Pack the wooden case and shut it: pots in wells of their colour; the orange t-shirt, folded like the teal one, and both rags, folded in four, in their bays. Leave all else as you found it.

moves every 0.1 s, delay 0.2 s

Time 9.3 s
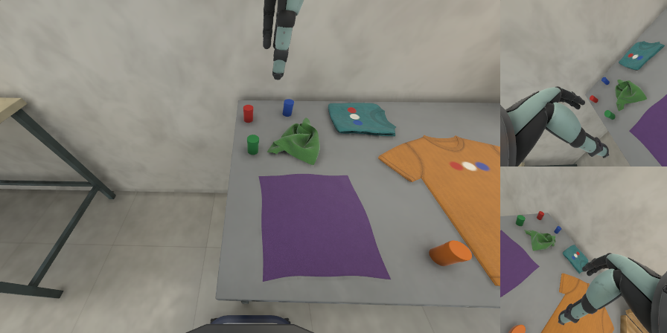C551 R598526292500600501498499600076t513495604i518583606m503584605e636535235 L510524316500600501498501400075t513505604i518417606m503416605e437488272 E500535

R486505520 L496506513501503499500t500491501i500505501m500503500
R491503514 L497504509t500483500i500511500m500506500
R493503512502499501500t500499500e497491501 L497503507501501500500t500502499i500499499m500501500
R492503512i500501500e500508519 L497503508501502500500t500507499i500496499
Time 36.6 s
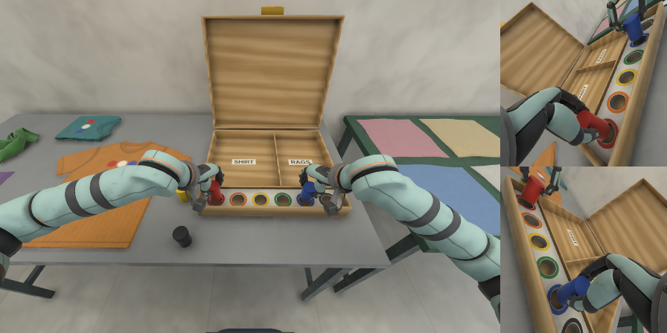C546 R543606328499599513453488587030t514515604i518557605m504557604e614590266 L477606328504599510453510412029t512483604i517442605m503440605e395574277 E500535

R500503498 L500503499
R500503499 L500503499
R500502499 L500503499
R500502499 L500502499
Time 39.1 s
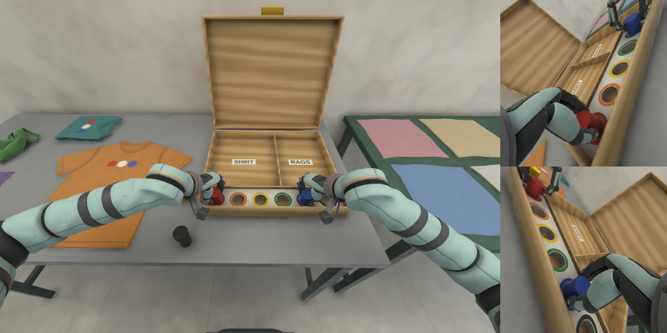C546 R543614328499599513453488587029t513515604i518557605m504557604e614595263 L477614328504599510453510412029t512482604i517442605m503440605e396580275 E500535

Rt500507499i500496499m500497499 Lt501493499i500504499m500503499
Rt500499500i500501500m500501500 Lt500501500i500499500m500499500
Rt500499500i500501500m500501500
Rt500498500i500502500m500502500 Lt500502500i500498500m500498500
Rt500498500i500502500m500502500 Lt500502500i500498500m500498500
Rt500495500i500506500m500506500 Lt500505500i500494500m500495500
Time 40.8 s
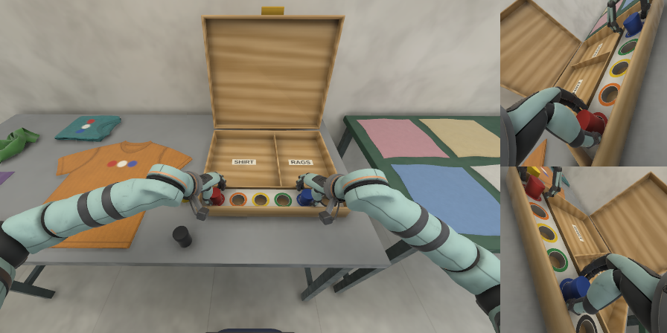C546 R543614328499599513453488587044t513511604i517567605m504568605e614595262 L477614328504599510453510412045t513489604i517432605m503432606e396580275 E500535

R500485499 L500485499
R500483499 L500484499
R500483499 L500483499
R500487499 L500486499
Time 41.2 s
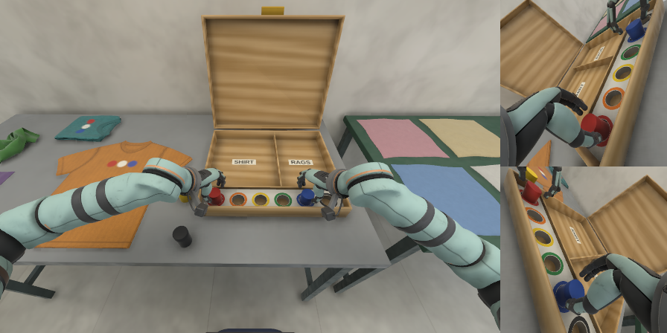C546 R544609328499599513453488587044t513511604i517567605m504568605e614593264 L477609328504599510453510412045t513489604i517432605m503432606e396577276 E500535

R500490499 L500490499
R500494499 L500494499
hold
hold
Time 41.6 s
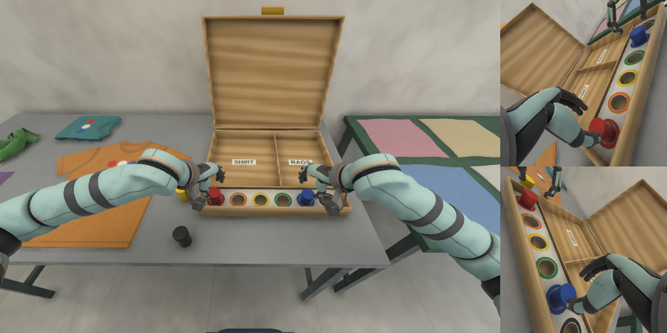C546 R544604328499599513453488587044t513511604i517567605m504568605e615589266 L477604328504599510453510412045t513489604i517432605m503432606e395574277 E500535

R492497496500499500500t500498500i500502500m499502500 L495497500t500502500i500498500m501498500
R484496492499498500500t500492500i500508500m499508500 L491494502499501501500t500507500i500493500m501492500
R476495488498496499500t500489500i500511500m500511500 L487492503499502501500t500511500i500489500m500489500
R471494486497495499500 L484490504498502501500t500509500
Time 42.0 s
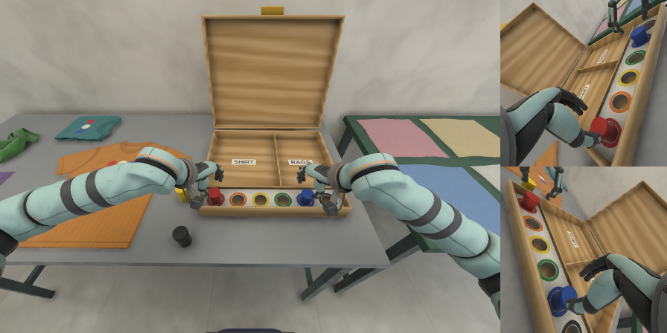C546 R541604327499599513452488587045t513511604i517568605m504569605e614589267 L476604328504600509453510412046t513490605i517431605m503431606e395573277 E500535

R467494484497494500500 L481489505498502501500
R464493482497493500500 L480488506498503501500
R463492481497493500500 L480488506498503501500
R463492482496494500500e471499522 L479487506498503501500
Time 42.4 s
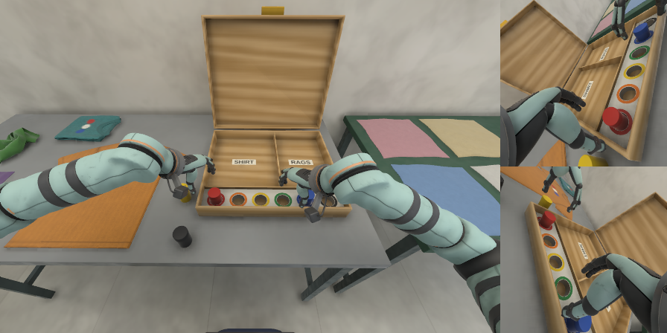C546 R528602321499600509445492583065t513501604i517578605m504579605e608589274 L469600330502600506450507414066t513500605i517421606m503421606e391568274 E500535

R463493482496494500500e469499521 L480488505497503501500
R463494482497494500500e469496519 L480488506497503501500
R464494484497494500500e469496517 L481488505498503501500
R464495485497494500500e467497515 L483489504499502501500
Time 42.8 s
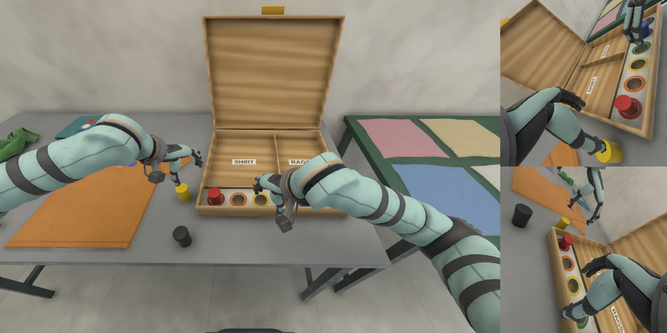C547 R512600312500600504437497578066t513500604i517578605m504579605e596587284 L460595333501600502446502416067t513500605i517421606m503421606e386563271 E500535

R464498487498495500500e467499512 L485491504499501501500
R464500489500496500500e467500509 L487493504
R465501490500496501500e468502506 L489494504
R466501491500497501500e468503504 L490494503
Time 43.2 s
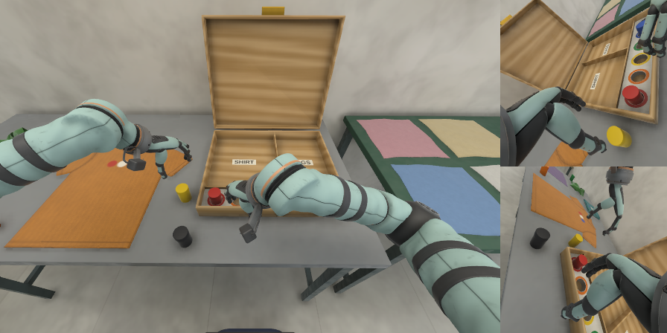C546 R495599306501600500431500573066t513500604i517578605m504579605e581585291 L452591335500600500443500418067t513500605i517421606m503421606e384559268 E500535

R466502492500497500500 L491494503
R466502492500496500500 L491494503
R466502492500496501500 L491494503
R467502491500497501500e473495501 L491494503
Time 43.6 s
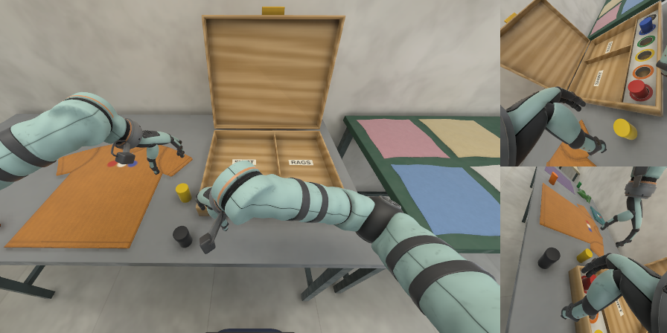C546 R480601303501600500428501569066t513500604i517578605m504579605e566585293 L447589337500600500443500418067t513500605i517421606m503421606e383557267 E500535

R470502492501497501500e477488504 L492495503
R473501493501497501500 L493495503
R478500495500498501500 L495495502
R484500496500498501500 L496496501
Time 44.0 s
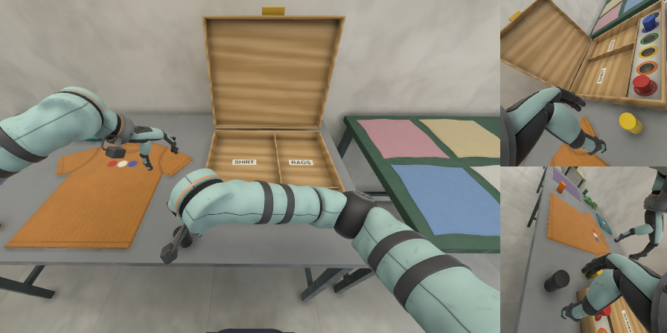C546 R465602299501600500424500565066t513500604i517578605m504579605e554582294 L443588339500600500443500418067t513500605i517421606m503421606e382556266 E500535

R492499497
L500498499
hold
R501499499
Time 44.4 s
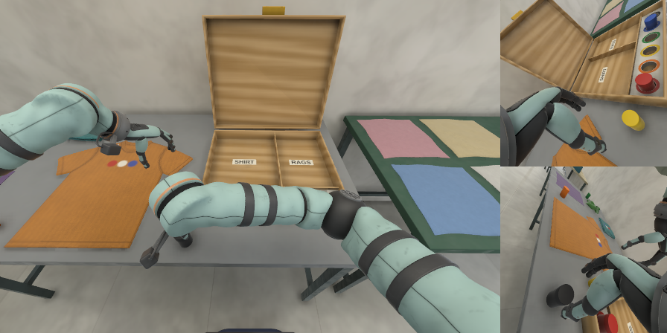C546 R459603298500600500423500563066t513500604i517578605m504579605e547581294 L441587340500600500443500418067t513500605i517421606m503421606e382556265 E500535

R501499499
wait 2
R502499499 L502498498
hold
R502498499
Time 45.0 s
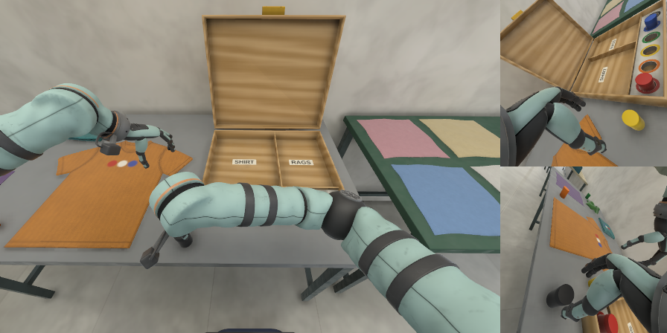C546 R459603298500600500423500563066t513500604i517578605m504579605e547581294 L441587340500600500443500418067t513500605i517421606m503421606e382556265 E500535

hold
hold
R501501499
R501504499
R500508499
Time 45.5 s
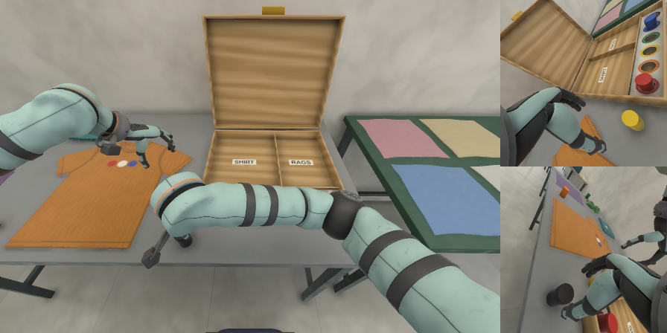C546 R459603298500600500423500563066t513500604i517578605m504579605e548581294 L441587339500600500443500418067t513500605i517421606m503421606e382556265 E500535

R500511499
R500513499
R501513499500501500500
R501513499
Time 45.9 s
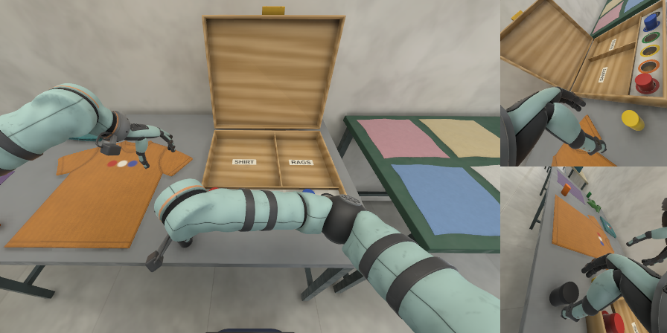C546 R459607298500600500423500563066t513500604i517578605m504579605e548584293 L441587339500600500443500418067t513500605i517421606m503421606e382556265 E500535

R500512499
R500509499
R501505499
R501502499
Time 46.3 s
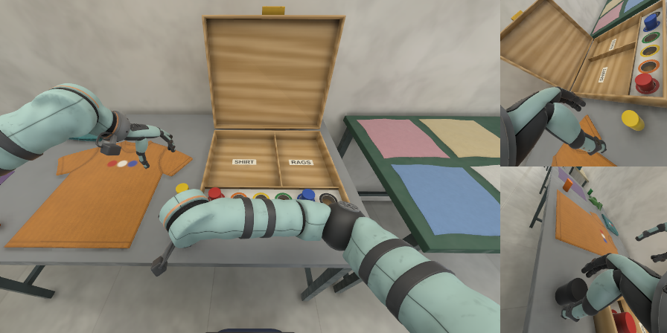C546 R459614298500600500423500564066t513500604i517578605m504579605e549587291 L441587339500600500443500418067t513500605i517421606m503421606e382556265 E500535

hold
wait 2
Rt500505500i500495500m500495500
hold
Rt500505500m500495500
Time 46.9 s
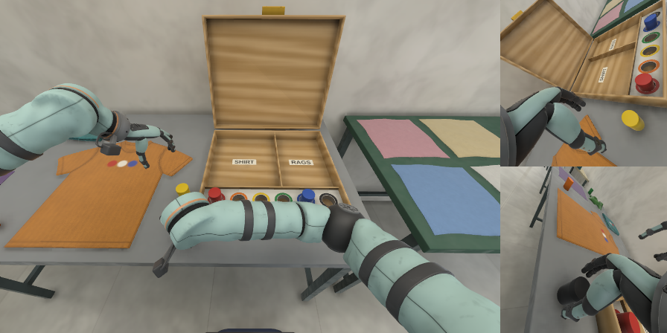C546 R459615298500600500423500564066t513500604i517578605m504579605e549588290 L441587339500600500443500418067t513500605i517421606m503421606e382556265 E500535

Rt500505500i500495500m500495500
Rt500505500i500495500m500495500
Rt500505500i500495500m500495500
Rt500505500i500495500m500495500
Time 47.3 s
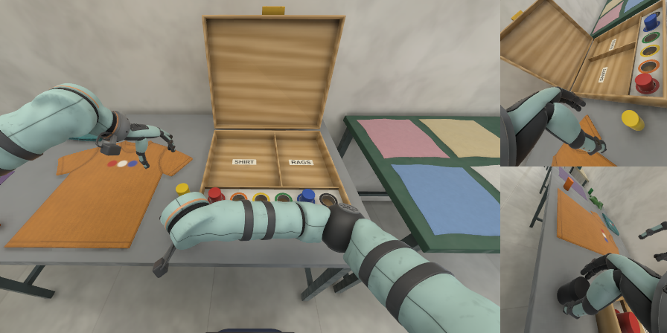C546 R459615298500600500423500564054t513506604i517572605m504572605e549588290 L441587339500600500443500418067t513500605i517421606m503421606e382556265 E500535

Rt500505500i500495500m500495500
Rt500504500i500495500m500495500
Rt500504500i500495500m500495500
Rt500504500i500495500m500495500
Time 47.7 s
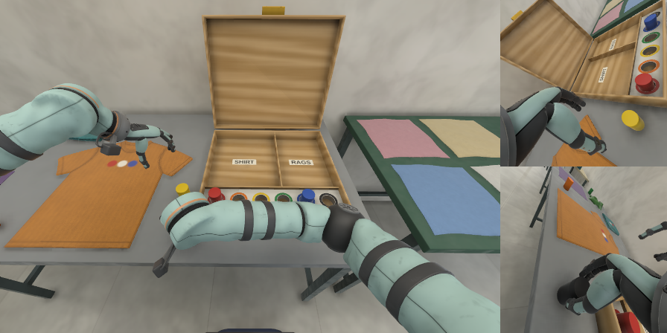C546 R459615298500600500423500564042t513512604i517566605m504566605e549588290 L441587339500600500443500418067t513500605i517421606m503421606e382556265 E500535

Rt500504500i500495500m500495500
Rt500504500i500495500m500496500
Rt500501500i500499500m499500500
Rt500509499i500495499m500498500
Rt501518496i500490497m500496498
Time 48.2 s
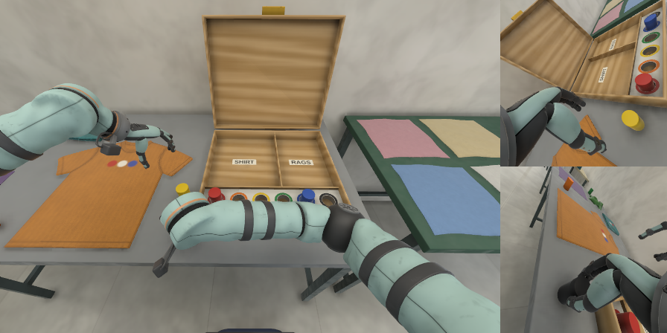C546 R459615298500600500423500564033t513515605i517560606m504561605e549588290 L441587339500600500443500418067t513500605i517421606m503421606e382556265 E500535

Rt501519495i500489497m500495498
Rt501514497i500491498
Rt501515497i499489498m500493499
hold
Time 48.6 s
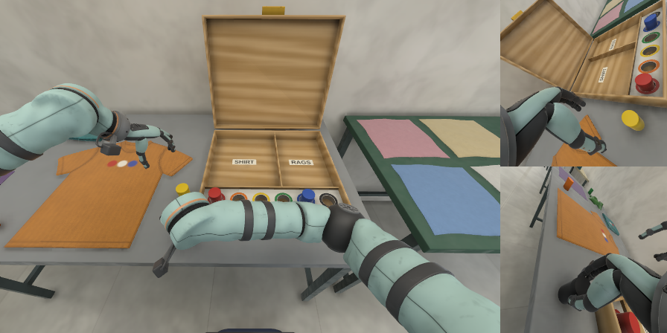C546 R459615298500600500423500564031t513517604i518560605m503561605e549588290 L441587339500600500443500418067t513500605i517421606m503421606e382556265 E500535

hold
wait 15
R501493499
R501488499
R501484499
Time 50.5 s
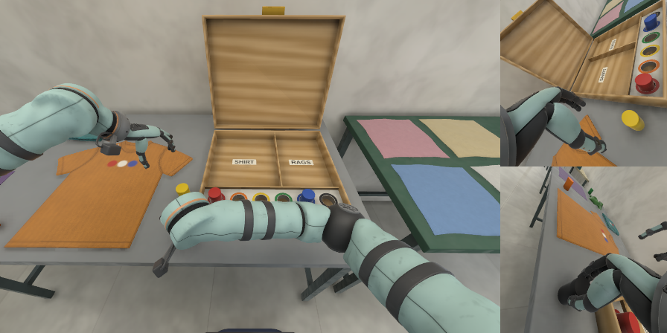C546 R459615298500600500423500564031t512516604i517559606m503560605e549588290 L441587339500600500443500418067t513500605i517421606m503421606e382556265 E500535

R502480499
R504478500t502519496i500489497m501494498 L502499499
R508478500t502521495i500487497m501493498
R517482501500502500500t502523494i500486496m500492497 L504501497
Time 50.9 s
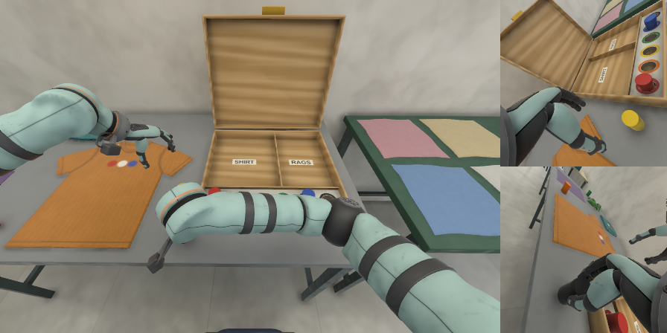C546 R459608298500600500423500564031t512516604i517559606m503560605e548585292 L441587339500600500443500418067t513500605i517421606m503421606e382556265 E500535

R527486502500503500500m500492497 L506502496
R536490503500504500500 L507503495
R542494504500505500500 L508504494
R545496505500506500500 L509505494
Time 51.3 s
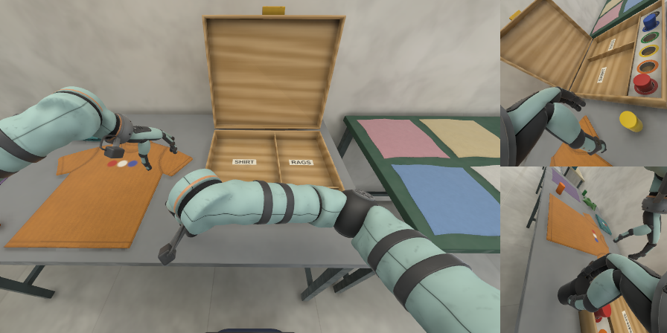C546 R468601300500600500425500566030t513517605i518558605m503560605e554582295 L443588339500600500443500418067t513500605i517421606m503421606e382556265 E500535

R546496505500506500500 L509505494
R547497505500506499500e542502493 L508505494
R547496505500506499500 L508505494
R547496505499505499500 L509505494
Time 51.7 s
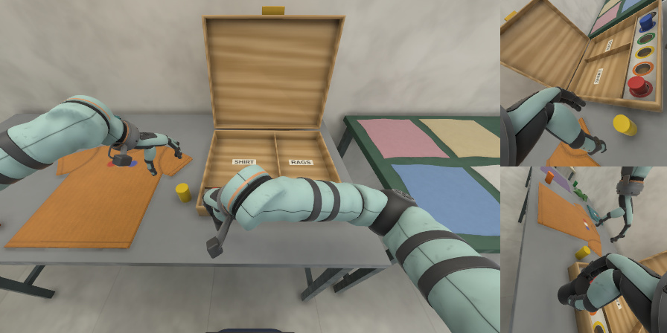C546 R487600302499600501431499573030t513517605i518558605m503560605e571581295 L446591336500600500443500418067t513500605i517421606m503421606e382558265 E500535

R548497506499505500500 L509506494
R548497507500506500500 L508506495500501500500
R547497507500506499500e541498479 L507505495
R544497509500506499500e536499478 L506506496
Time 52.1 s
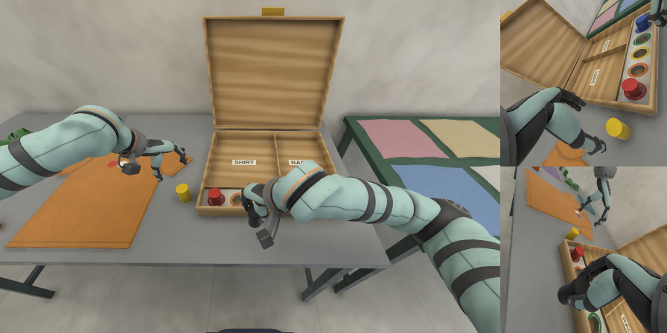C546 R508599306499600500437499578030t513517605i518558605m503560605e590581290 L449595335500600500443500418067t513500605i517421606m503421606e382560266 E500535

R541498511500505499500 L504508497
R539498514500505500500 L503509497
R537498516500505500500 L501509498
R536498516500504499500 L500509499
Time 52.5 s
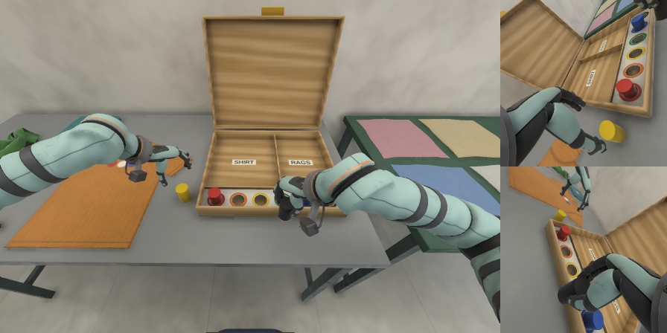C546 R524598310500600500443500582030t513517605i518558605m503560605e607580281 L451598334500600500443500418067t513500605i517421606m503421606e383562266 E500535

R536497517500504499500e518497481 L500509499
R535497517500505500500 L500510499
R535498517500505500500 L500510499
R534499517501505499500 L500509499
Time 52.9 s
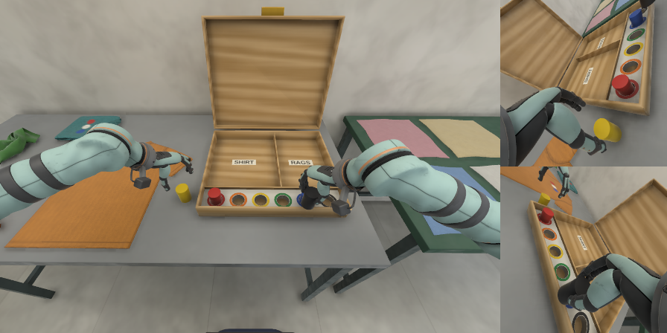C546 R541598318500600500449500586030t513517605i518558605m503560605e618577271 L452603333500600500443500418067t513500605i517421606m503421606e383564266 E500535

R531500515501505499500 L500510499
R525503512500504500500 L500511499
R518505508 L500511499
R510507505 L500511499
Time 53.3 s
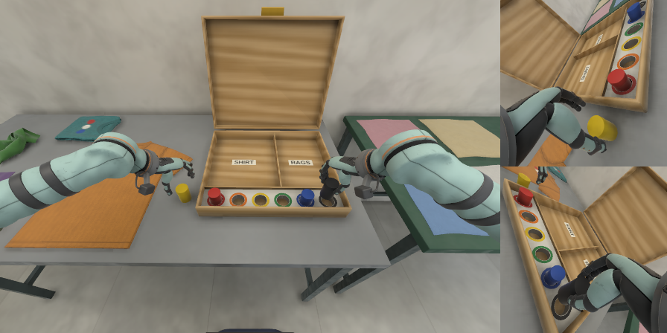C546 R557598327500600500456500590030t513517605i518558605m503560605e624575264 L452608333500600500443500418067t513500605i517421606m503421606e383567265 E500535

R504509502 L500510498
R501507500t503519495i499488497m501493498e498510498 L500508499
R500505498t503516496i499490497m501494498 L500506499
R500503499 L500503499
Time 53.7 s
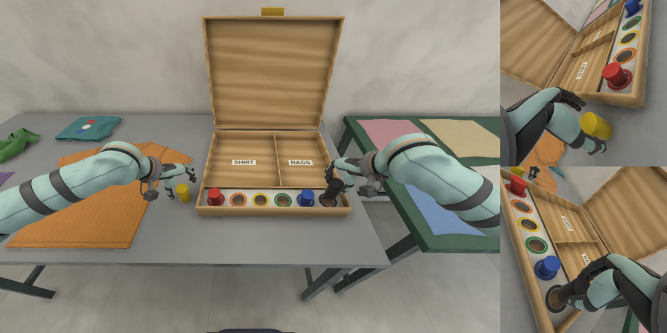C546 R561602329500600500457500590030t513517605i518558605m503560605e625577261 L452614333500600500443500418067t513500605i517421606m503421606e383570265 E500535

Rt501516496m500495498
hold
hold
hold
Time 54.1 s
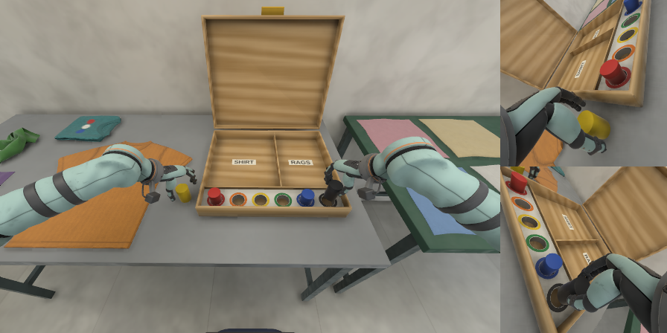C546 R561604329500600500457500590031t514516604i518559605m504560605e625579260 L452615333500600500443500418067t513500605i517421606m503421606e384571264 E500535

hold
R499498499
hold
R499498498
hold
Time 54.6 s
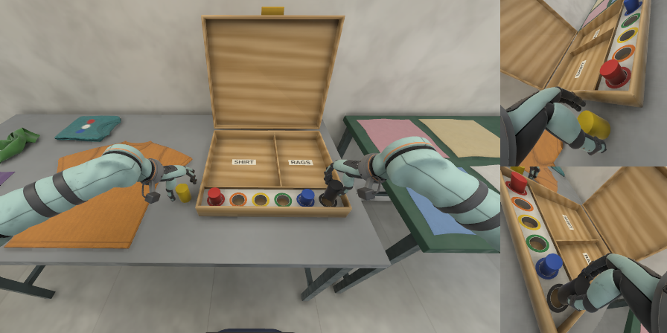C546 R561604329500600500457500590031t514516604i518559605m504560605e625579261 L452615333500600500443500418067t513500605i517421606m503421606e384571264 E500535

R500498499
Lt500497500i500502500m500502500
Lt500495500i500504500m500505500
hold
Lt500495500i500504500m500505500
Lt500495500i500504500m500505500
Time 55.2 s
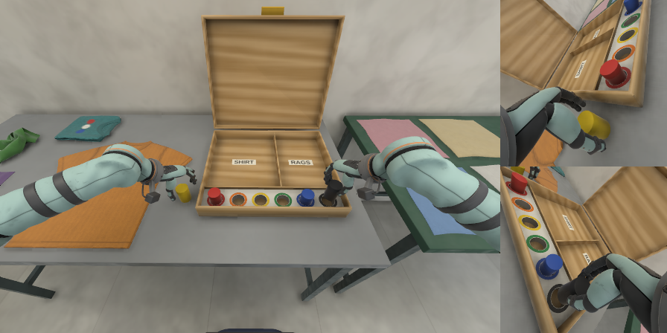C546 R560604329500600500457500590031t514516604i518559605m504560605e625579261 L452615333500600500443500418063t513498605i517423605m503423606e384571264 E500535

Li500504500m500505500
Lt500496500i501504500m500505500
Lt500496500i501504500m500505500
Lt500496500i500504500m500505500
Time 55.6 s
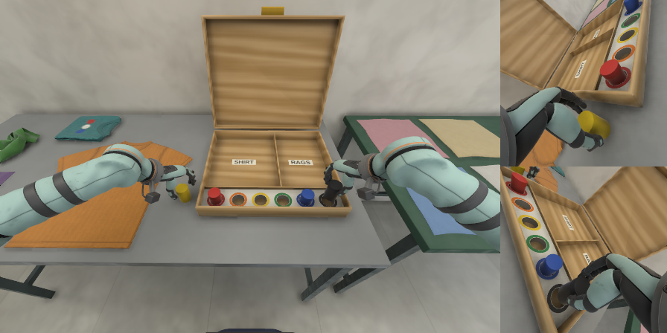C546 R560603329500600500457500590031t514516604i518559605m504560605e625579261 L452615333500600500443500418053t513493605i517427605m503428606e384571264 E500535

Lt500496500i500505500m500506500
Lt500496500i500505500m500506500
Lt500496500i500505500m500506500
Lt500496500i500505500m500506500
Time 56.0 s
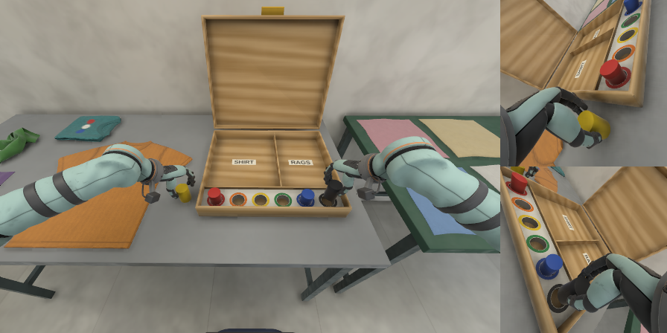C546 R560603329500600500457500590031t514516604i518559605m504560605e625579261 L452615333500600500443500418042t513488605i518432605m503435606e384571264 E500535

Rt500516497i499490498 Lt500496500i500505500m500506500
Lt500501500i500506500m500501500
Li500506500m500500499
Li500506500
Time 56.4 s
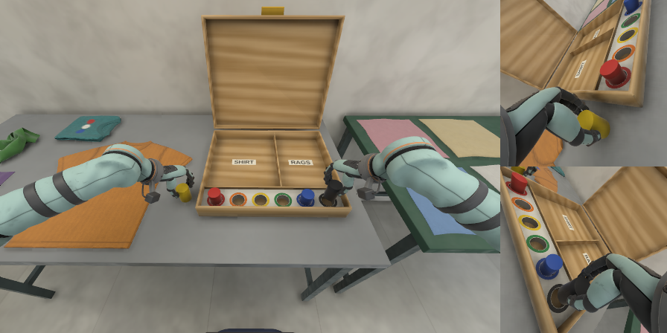C546 R560604329500600500457500590031t513516604i518559605m504560605e625579261 L452615333500600500443500418034t513486605i518439605m503441606e384571264 E500535

Lt500493499i500503499m500504499
Lt501484498i500506498m500506499
hold
Lt501483497i499508498m501506498
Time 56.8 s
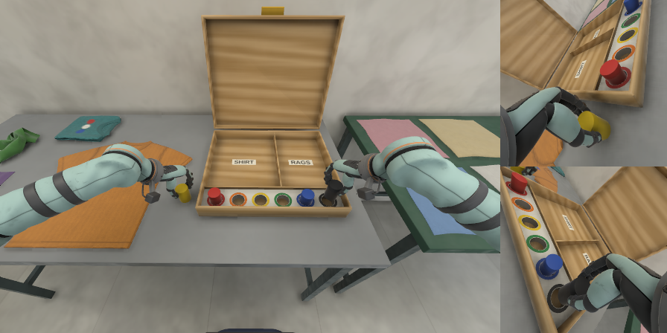C546 R560604329500600500457500590031t513516604i517559606m504560605e625579261 L452615333500600500443500418033t513488605i518443606m503441605e384571264 E500535

Li499509498m501507498
Lt501483496
Li499510497
Lt501483496
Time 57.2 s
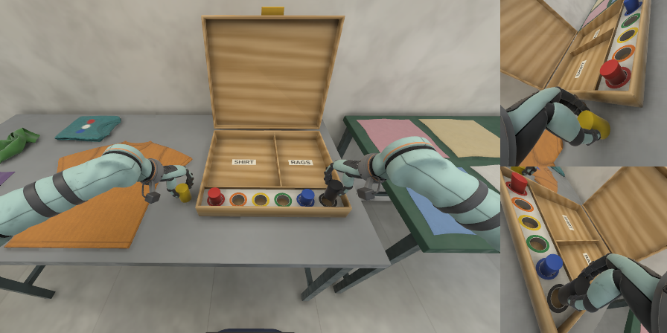C546 R560603329500600500457500590031t513516604i517559606m504560605e625579261 L452615333500600500443500418031t513485605i518442605m503442606e384571264 E500535

Lm500508497
Lt501482496i500510497
hold
hold
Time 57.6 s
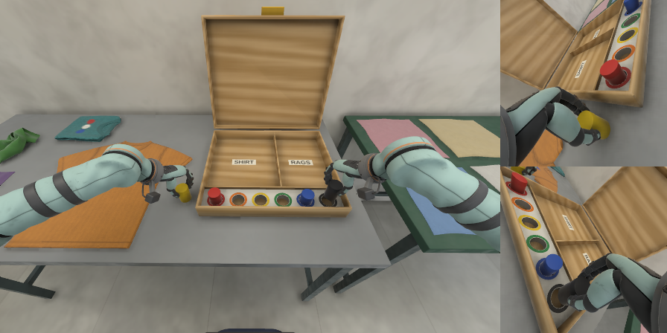C546 R560604329500600500457500590031t513516604i517559606m504560605e625579261 L452615333500600500443500418030t513485604i517443605m503442606e384571264 E500535

hold
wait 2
Lt501481495i499510497
Lt501480495i499511497
Lm501508497
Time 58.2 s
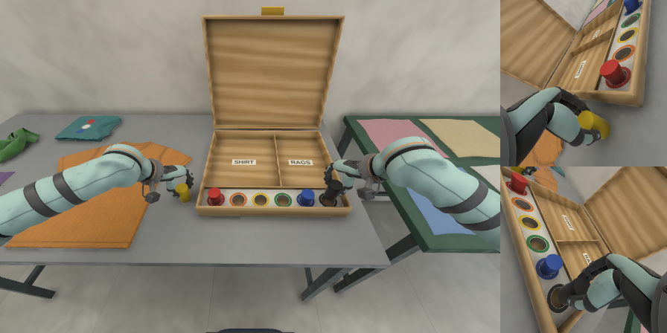C546 R560603329500600500457500590031t513516604i517559606m504560605e625579261 L452615333500600500443500418030t513485604i518443605m503442605e384571264 E500535

Lt501479495
Lm501509497
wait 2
Li500512497
hold
L499498499
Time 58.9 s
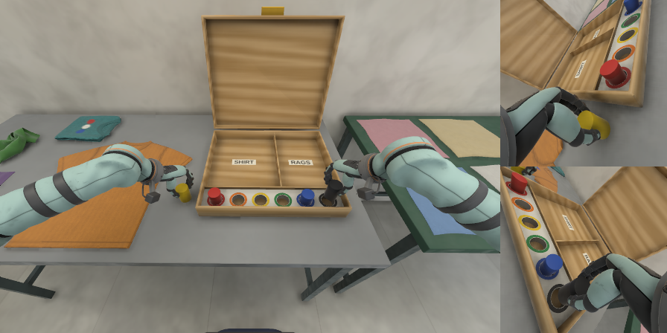C546 R560603329500600500457500590031t513516604i517559606m504560605e625579261 L452615333500600500443500418030t513485604i518443605m504442605e384571264 E500535

hold
hold
Lt501478495
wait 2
L500494499
L500489499
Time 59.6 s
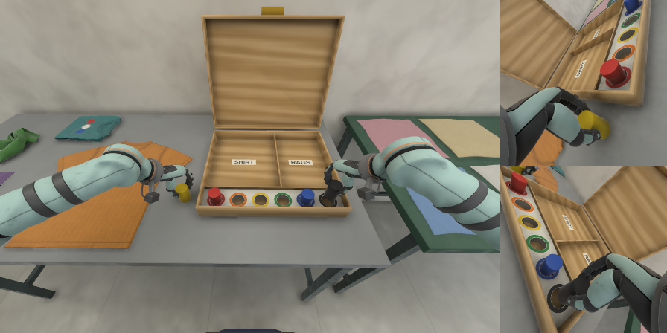C546 R560603329500600500457500590031t513516604i517559606m504560605e625579261 L451615333500600500443500418030t513485604i519443605m504442605e384571264 E500535

L500484499
L500480499
L500477499
L501477499
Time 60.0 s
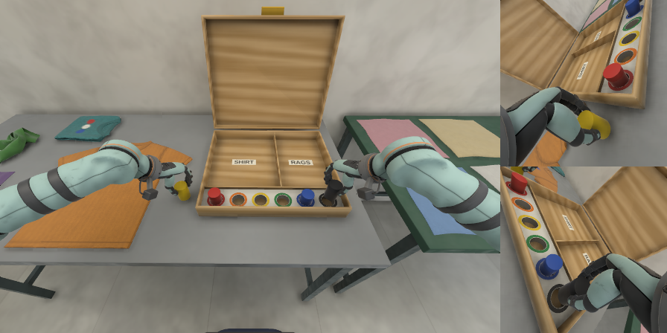C546 R560603329500600500457500590031t513516604i517559606m504560605e625579261 L451611333500600500443500418030t513485604i519443605m504442605e383569265 E500535

L502477499
L506478498
L513482497500499500500
L521487497
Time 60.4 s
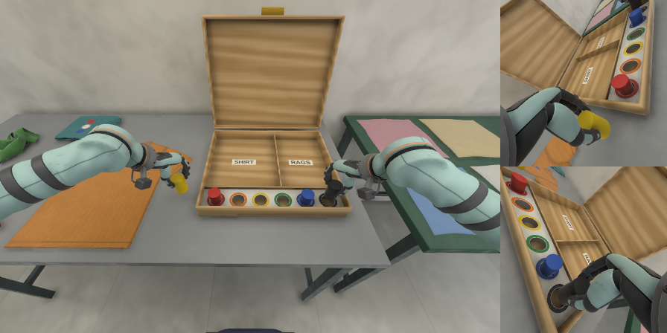C546 R560603329500600500457500590031t513516604i517559606m504560605e625579261 L452602333500600500443500418030t513485604i519443605m504442605e383564266 E500535

L530492497500499499500
L536495496501498499500
L538497495
L539498495501498499500
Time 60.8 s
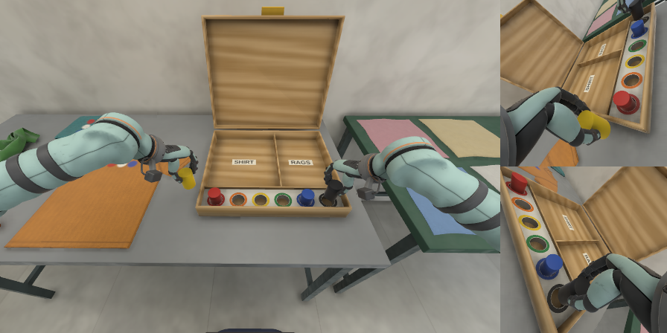C546 R560603329500600500457500590031t513516604i517559606m504560605e625579261 L461597333500600500444500417030t513485604i519443605m504442605e387563272 E500535

L540498495
L540498495500498499500
L540498495
L540498495501499499500
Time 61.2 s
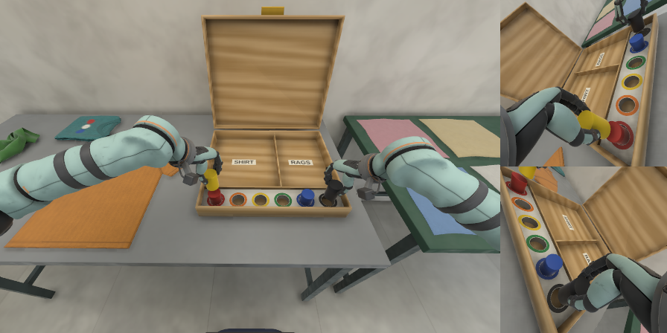C546 R560604329500600500457500590031t513516604i517559606m504560605e625579261 L478596331501600501446501416030t513485604i519443605m504442605e398565282 E500535

L539498495501498499500
L537498494e535505515
L534500495501498499500
L529502496501498499500
